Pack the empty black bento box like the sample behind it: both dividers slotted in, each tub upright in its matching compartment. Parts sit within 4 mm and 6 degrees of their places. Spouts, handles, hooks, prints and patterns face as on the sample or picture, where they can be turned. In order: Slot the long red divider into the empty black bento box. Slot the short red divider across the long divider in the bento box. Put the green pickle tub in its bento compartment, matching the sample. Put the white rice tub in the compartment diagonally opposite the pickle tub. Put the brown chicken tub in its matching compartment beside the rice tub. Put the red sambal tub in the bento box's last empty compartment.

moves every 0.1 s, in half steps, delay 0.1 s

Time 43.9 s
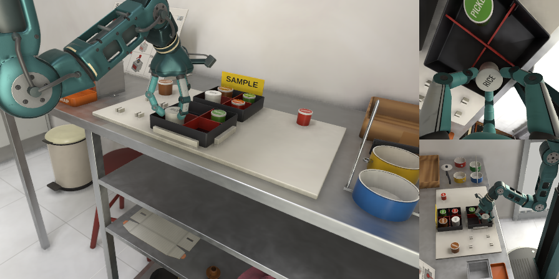C528 R484568413506600499457502410049t500467652i529516652m472516652e434536352

Rt500498500i502501500m498501500
Rt500497500i502501500m497501500
Ri502501500
Rt500498500i502501500m497502500
R500494500t500497500i503502500m496502500
R500484500
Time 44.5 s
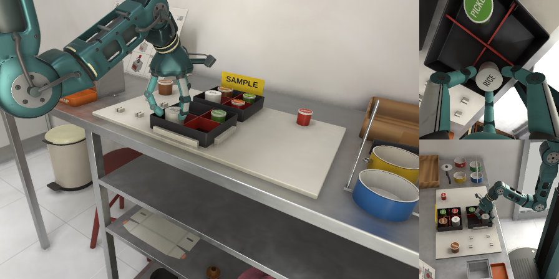C528 R484567413506600499457502410057t500463652i532518652m468518652e434536352

R498474501t500495500i504503500m496503500
R498472504500498500500
R496478520498486501500
R491486542498470501500
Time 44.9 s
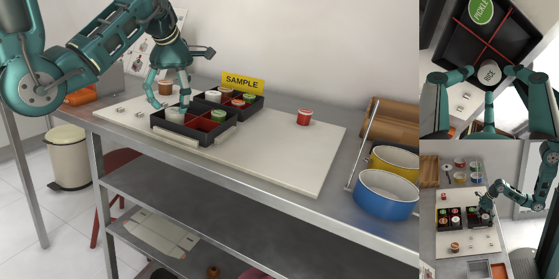C528 R484562415506600499460502408066t500458652i535520652m465520652e436536354

R484494575497450503500
R477500605495432504500m501500500
R473502624495418504500t500504499i495497499m505497499
R470502633498414504500t500500501i500500501m500500501
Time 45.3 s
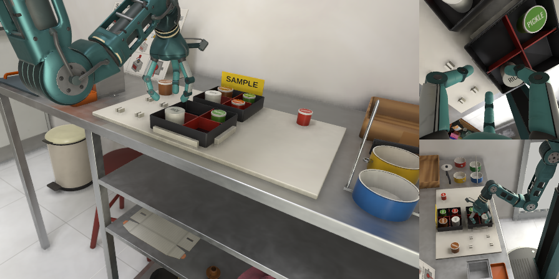C528 R479562434505600498504498400065t500459652i535520652m465520652e445534368

R468500637500416506500t500500501m499500500
R468500637500418506500t500499501i502501501
R470500633500422506500
R471500628501428504500
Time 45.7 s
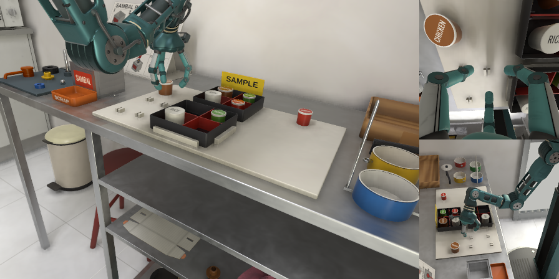C528 R473562461502600499558497419065t500459653i535520653m465520652e453524392

R474500616501436504500
R478502599503446503500
R484502567503462503500
R492502536503480503500
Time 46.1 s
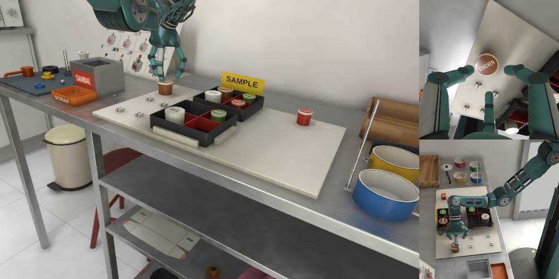C528 R468562482500600499584499446065t500459653i535520653m465520652e458507411

R498500513501492502500
hold
hold
hold
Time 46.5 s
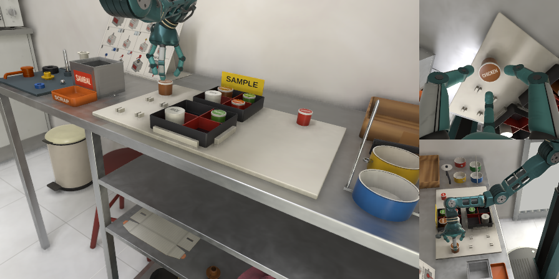C528 R468562483500600500586500450065t500459653i535520653m465520652e458504413

R501510502
R501518502t500504500i497498500m502499501
R501526502t500506500i495497500m507496501
R503528500502500499500t500506500m509495500
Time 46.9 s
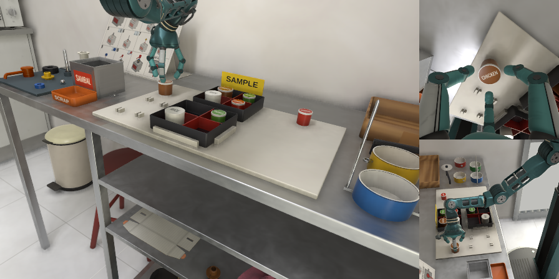C528 R468566483500600500586500449060t500462653i533519653m466520653e459504414

R501524502t500506500i495497500m505497500
R500518500t500505500i495497500m504498500
Rt500503499i497498499m503498499
Rt500507498i492495497m510494497
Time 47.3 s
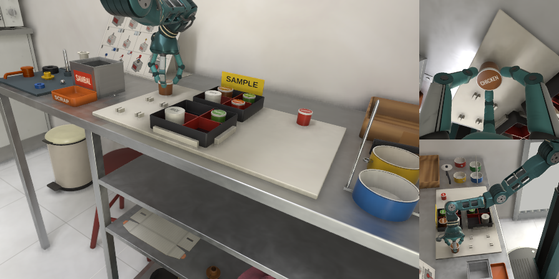C528 R468569484500600500586500449048t500468653i528516653m472516653e459504414

Rt500511496i487493495m515492494
Rt500510497m513492495
R502498499t500508497i489494496m512493495
R503490492500504500500m511494496
R508480482500508500500i491494497
R520468459500520500500
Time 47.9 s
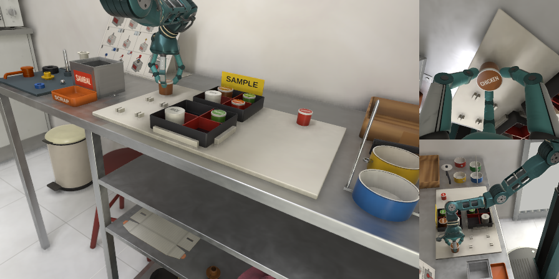C528 R469568483500600500585500448046t500469652i527516652m473515652e458507411

R531460436500530500500i490494497
R545456408498544501500t500509497i489494496m512493495
R556454388498554501500
R562460374500564500500
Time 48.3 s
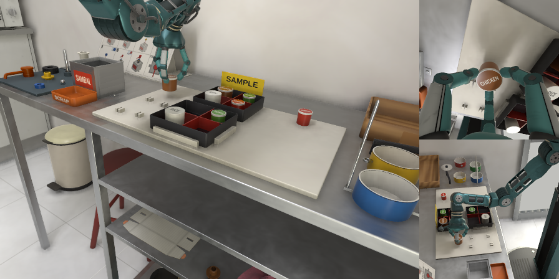C528 R476560468500600500570500429045t500469652i527516652m473515652e458520396

R566470366500570500500m512493496
R564484370497570500500
R559494382497566500500
R548506405499554498500
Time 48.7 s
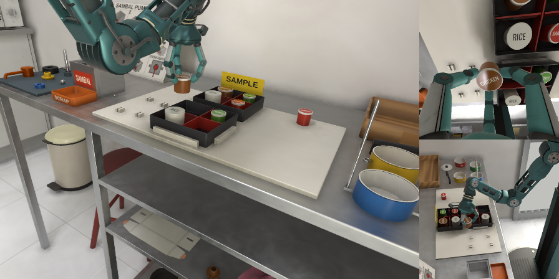C528 R489555442500600501530501405045t500469652i527516652m473515652e456529378

R531514438499536498500
R518518469497520500500
R508516491
R502512499
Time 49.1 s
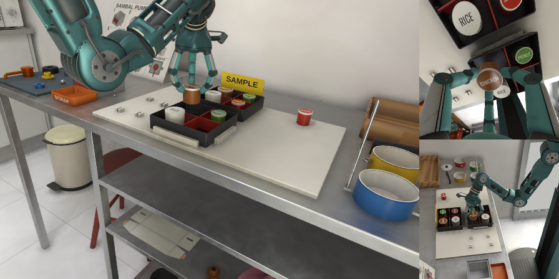C528 R494557430500600500506500400045t500469652i527516652m473515652e454531372

hold
R500500500
hold
hold
R501508502
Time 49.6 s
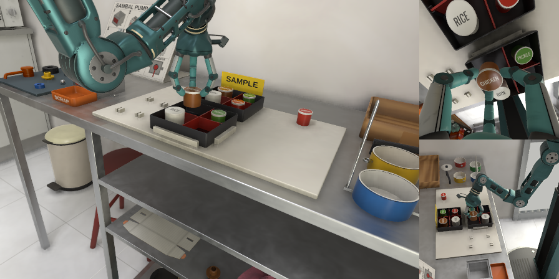C528 R494559430500600500507500400045t500469652i527516652m473515652e454531372

R501516502
R500526500502502499500
R499532498
R499534498
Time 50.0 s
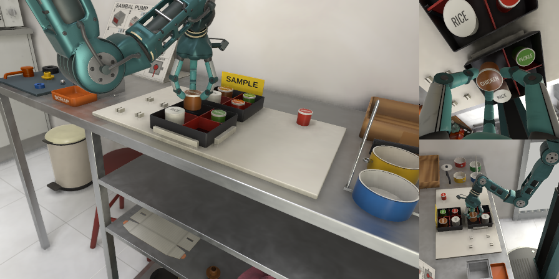C528 R495562430501600500506500400045t500469652i527516652m473515652e452532370

R500530500
R500520500
R500514500t500506498i492495497m509495497
R500508500t500502499i497498499m503498499
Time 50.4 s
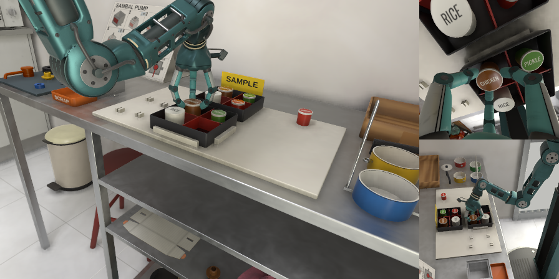C528 R494568430501600500506500400045t500469652i527516652m473515652e451533369

R500504500t500499500i501500500m499500500
Rt500499500i501501500m499501500
Rt500498500i502501500m498501500
Rt500498500i502501500m498501500
Rt500497500i503502500m497502500
Ri502501500
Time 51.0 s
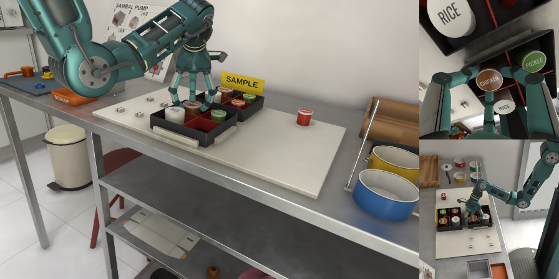C528 R494569430501600500506500400052t500466652i530517652m471517652e451533369

R500492500t500495500i503502500m496502500
R500484500i502501500
R503474500t500494500i504502500m495503500
R508468501
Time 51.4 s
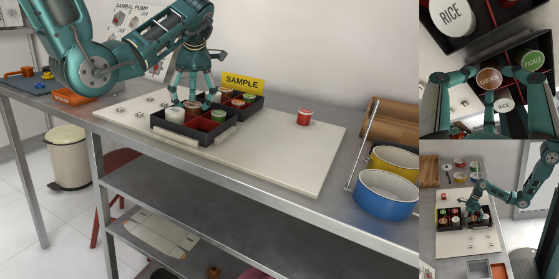C528 R494567430501600501506500400060t500461652i533519652m467519653e451533369

R530464503500504500500
R554466504502508499500t500503500i498499500m503498500
R583466504502512496500i496498500
R607464504502514493500t500504500m504497500
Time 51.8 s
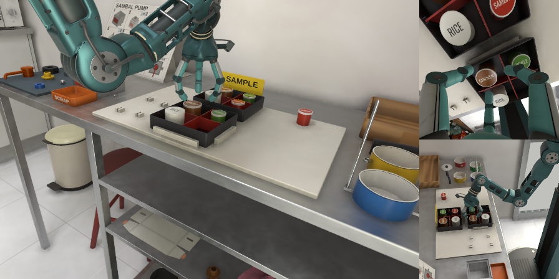C528 R502560431501600501502501400063t500460652i534520652m465520653e459530373

R620460507503514492500t500501500i500500501m501500500
R624458506505512493500t500503500i496498499m505497499
R624458506505512493500t500501500i499499500m502499500
R624458506503510492500t500502500i496498499m504498499
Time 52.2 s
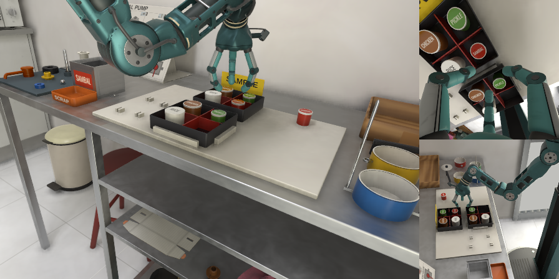C528 R527552432506600503493504400056t500463652i531518652m469518652e475521379

R624458508503510492500t500507499i491495498m509495498
R624458508503508492500t500501500i499499500m501499500
R623458507503506492500i502501501m497501501
R620460507505504490500t500497501
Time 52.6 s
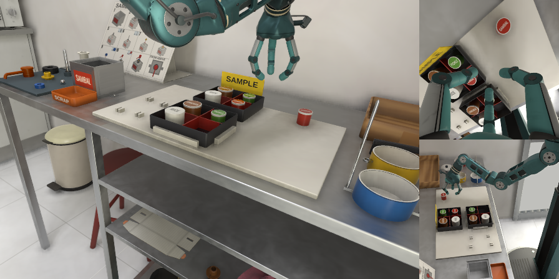C528 R553543433511599505487506401045t500467652i526515651m474515651e491505383

R606466506503504492500
R586472504502502493500
R554482504503502495500
R527490503
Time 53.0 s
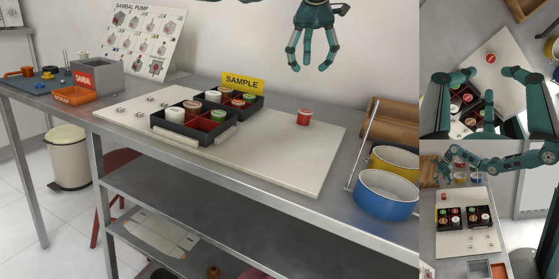C528 R573536434515599506485508402053t500465653i530517652m470517653e503488385

R510496502500500497500
hold
hold
hold
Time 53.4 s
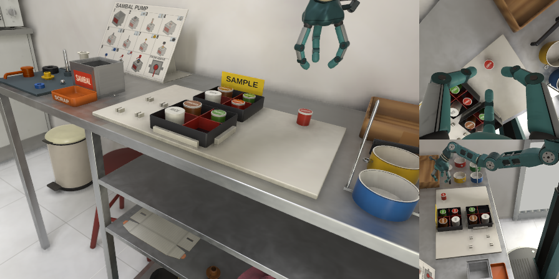C528 R575535435516598507485509402053t500465653i530517653m470517653e504486385

R498506501
R498516501e500516500
R497530500e500532500
R500546500e499542498
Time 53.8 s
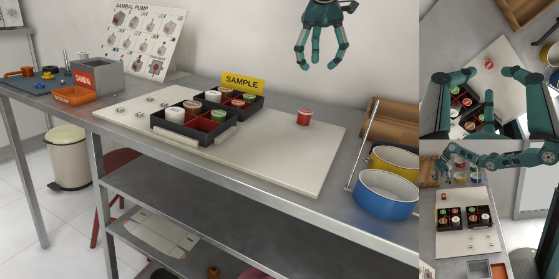C528 R575538435516598507485509402053t500465653i530517653m470517653e503490385

R502552499e500544500
R500552500e500544500
R500542500e500542500
R500540500e500542500
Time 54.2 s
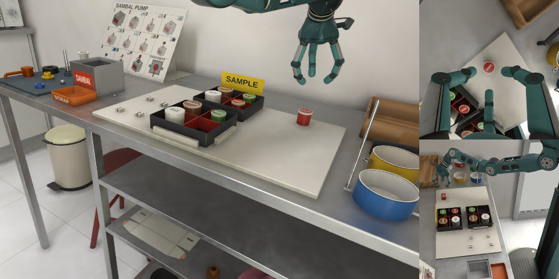C528 R575548435516598507484509402053t500465653i530517653m470517653e503498385

R500542500e500544500
R500546500e500546500
R500544500e500546500
R500540500e500544500
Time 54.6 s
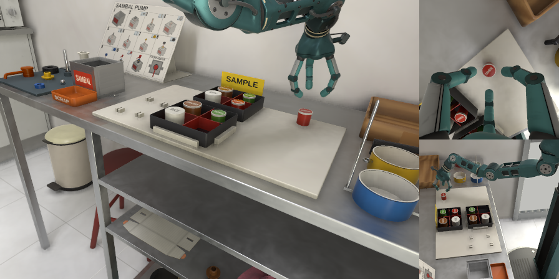C528 R575557435517598507485509402053t500465653i530517653m470517653e503508385

R500528500e500540500
hold
hold
hold
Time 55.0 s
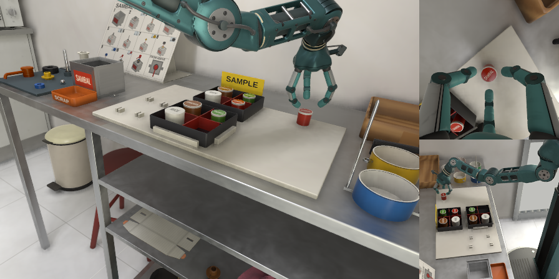C528 R575562435517598507485509402053t500465653i530517653m470517653e504513385

hold
hold
R498512501
R497524500t500503500i498499500m503499500
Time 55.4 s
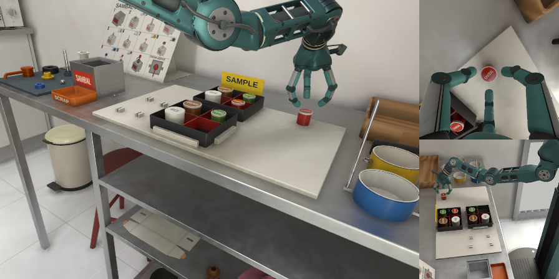C528 R575562435517598507484509402053t500465653i530517653m470517653e503513385

R497536500t500509500i496497500m507496500
R498538501498500501500t500510500m505497500
R498532501t500505500i496497500m505497500
R500522503t500503500i496497500m504498500
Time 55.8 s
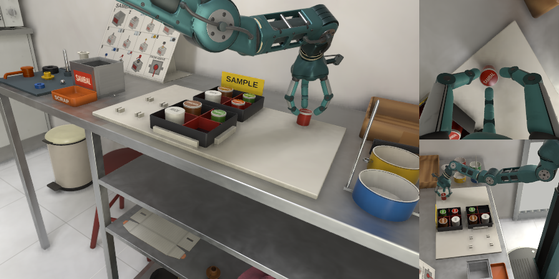C528 R575569435516599506484508402040t500473653i526515652m475514653e503513385

R500514500t500501500i496497500
Rt500504499i497498499m504498499
Rt500508497i492495496m509495496
Rt500512496i487493494m513492494
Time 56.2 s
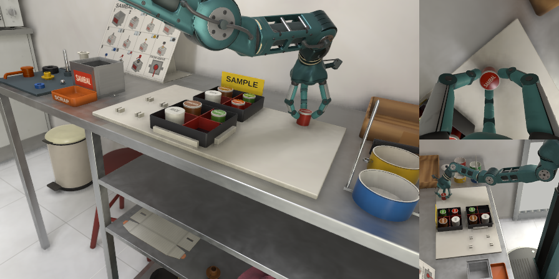C528 R575571435516599506484508402036t500475652i524514652m477513652e503513385

R499498498t500509497i489494496m511494495
R493490498t500508497
R486480493i491495496
R467470486500504500500t500507497i491495496m509495496
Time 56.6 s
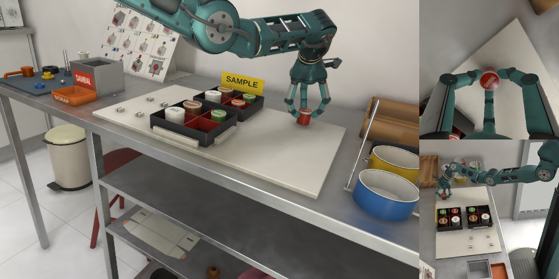C528 R573569434516599506484509402034t500476652i523513652m478513652e502516385

R451464477500506500500
R434462473500506500500i492496497
R419460465500508500500i491495496
R402460458501510502500
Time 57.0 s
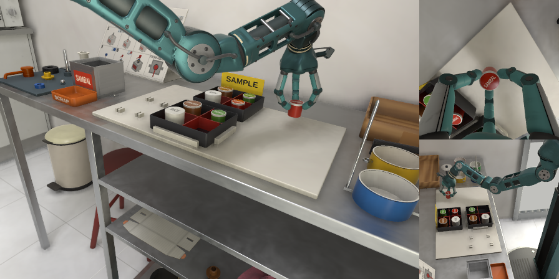C528 R561561429517598506480509402034t500476652i523513652m478513652e493531381

R390466450500510503500t500508497i490495496m510494496
R382476447498510501500m511494495
R376488443498512501500i490494496
R375496445498512501500
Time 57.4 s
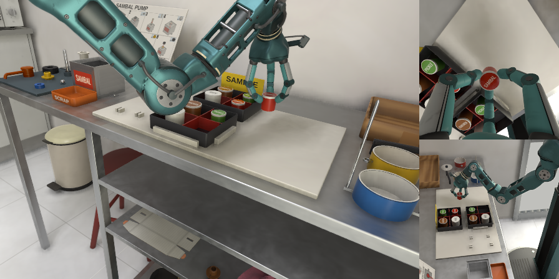C528 R538556418518598505473510404034t500476652i523513652m478513652e479545375

R375500445498510504500
R376502446498508504500
R387504450498508501500
R401506456498508501500
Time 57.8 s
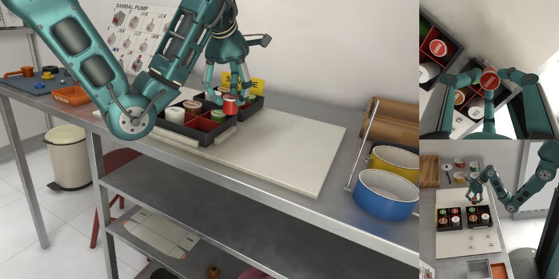C528 R513556407518598504467510406034t500476652i523513652m478513652e464555369

R427510468
R456516480
R481518493
R494516500498500501500
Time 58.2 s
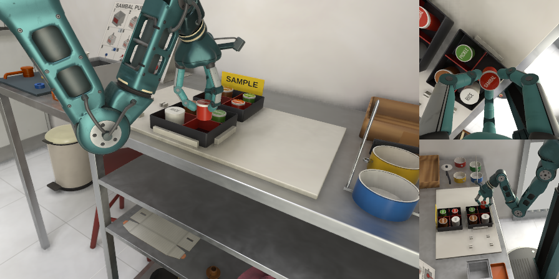C528 R502559402517598503464509407034t500476652i523513652m478513652e455559365

hold
R500504500
hold
R502500499
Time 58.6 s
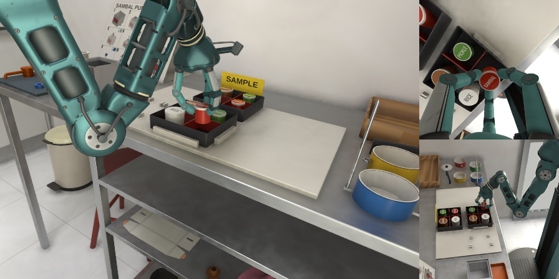C528 R502560402517599503464509407034t500476652i523513652m478513652e454559364

hold
R503506500500502500500
R503514500
R500526500501502502500
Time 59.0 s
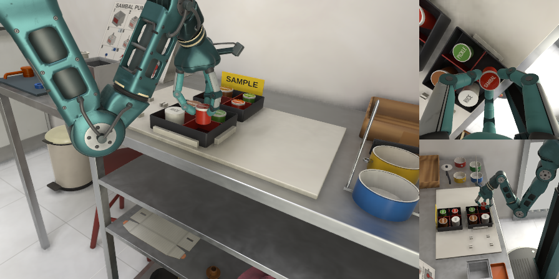C528 R502561402517599502464509407034t500476652i523513652m478513652e453559364

R500532500501502502500
R500534500
R500530500
R500524500
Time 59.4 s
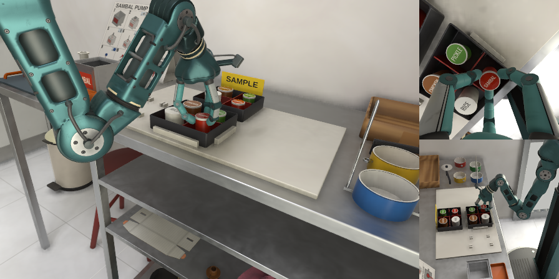C528 R502568402516599503463509408034t500476652i523513652m478513652e448561361

R500514500t500507497i492496497m509495496
R500508500t500503499i497498499m503498499
R500504500t500499500i501500500m499500500
Rt500499500
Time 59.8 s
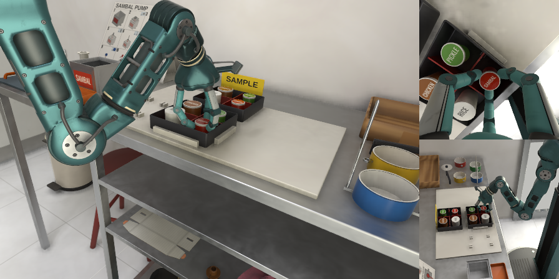C528 R502570402516599503463509408036t500475652i524514652m477513652e447561360

Rt500498500i502501500m499501500
Rt500498500i502501500m498501500
Rt500498500i503502500
Rm498501500
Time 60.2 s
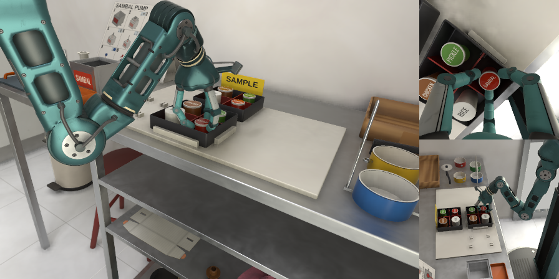C528 R502570402516599503463509408039t500472652i524514651m476514652e447561360

hold
Ri504502501
R500498500t500496500i506504501m497501500
R500488500i508504501
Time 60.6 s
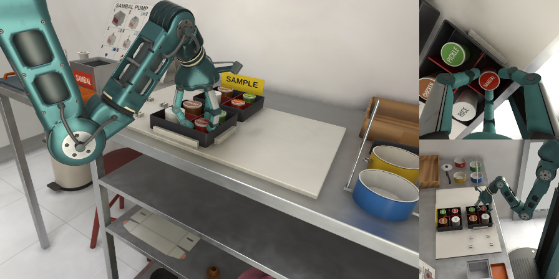C528 R502570402516599503463509408042t500471652i526515651m474515652e447561360

R502478499t500495500i510506501m496502500
R502466499t500496500i507504501m496502500
R510458499502502496500i500500501
R526454499508506488500i497498500
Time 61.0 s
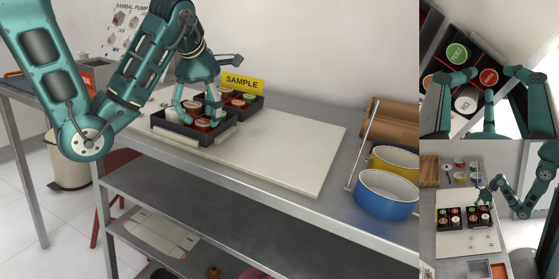C528 R503564402517598503462510408055t500466652i534520653m470517652e451560362

R549454495514510477500t500494500i501501500m495503500
R577454491524514463500t500491500i505503500m493504500
R602452486531516454500
R613450484536516447500t500496500
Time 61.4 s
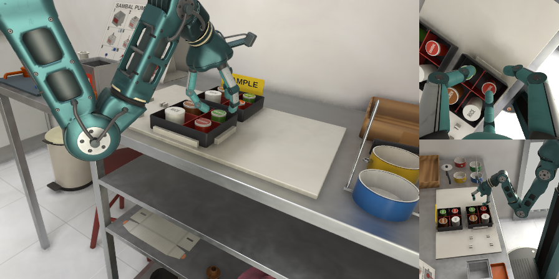C528 R518554401540590516459533415067t500458652i536521653m464521652e452560360

R612452485536514447500m498501500
R599458488531512454500
R574468491524508466500
R546482495516504478500
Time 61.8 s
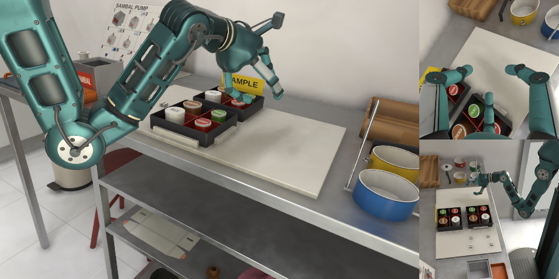C528 R539544399567569529467561428069t500457652i537521653m463521652e449561356

R521494497508502488500
hold
R500500500
hold
